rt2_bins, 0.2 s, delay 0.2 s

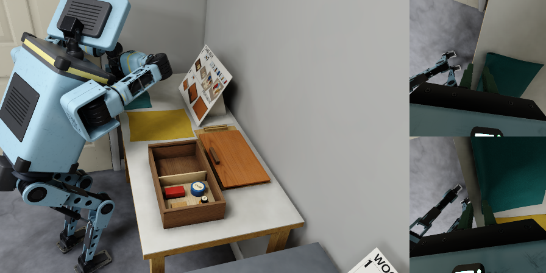R 377 81 33, 0 0 -100, 91 -42 -1, 22. L 457 247 35, 0 0 -100, 90 -43 0, 22. Base. Camera -420 -1274 920, 60 56 -58, 72 -69 7

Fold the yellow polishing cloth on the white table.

0 128 129 129 128 128 128 204 128 128 129 128 128 128 204 128 128 128
